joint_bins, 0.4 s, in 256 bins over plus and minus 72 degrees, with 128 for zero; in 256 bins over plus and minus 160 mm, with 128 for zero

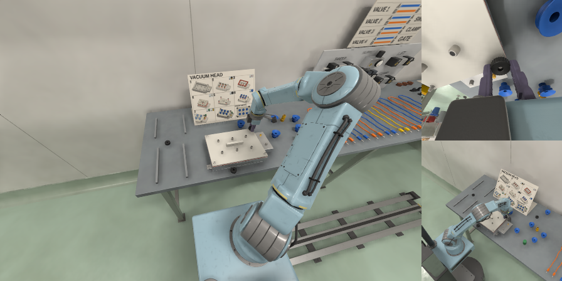R joints 53 40 46 105 -52 60 -83, 524 -178 78, 0 0 -100, 98 -22 0, 29. Torso joints 500. Base. Camera 16 169 625, 65 -14 -75, -21 -98 0

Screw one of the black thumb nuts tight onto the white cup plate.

115 123 110 127 145 121 203 74 128 128 128 128
